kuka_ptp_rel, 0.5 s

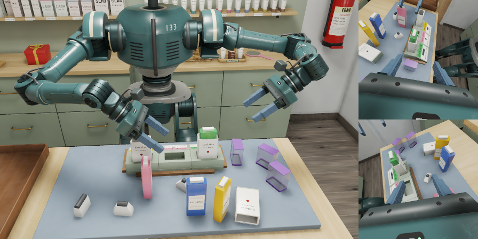R joints 70 33 -67 95 -85 56 -26, 510 15 165, 14 76 -63, 98 -18 -1, 70. L joints 55 78 -49 100 -47 78 -71, 418 290 195, 4 -79 -61, -100 -5 0, 80. Torso joints 386. Base. Camera 1181 24 640, -85 5 -52, 6 100 0

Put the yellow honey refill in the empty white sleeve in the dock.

R: PTP_REL {A1 7.31, A2 -18.37, A3 -5.15, A4 -20.09, A5 -14.00, A6 -3.47, A7 18.17}
L: PTP_REL {A1 0.00, A2 -0.03, A3 -0.01, A4 -0.07, A5 0.00, A6 0.03, A7 -0.03}
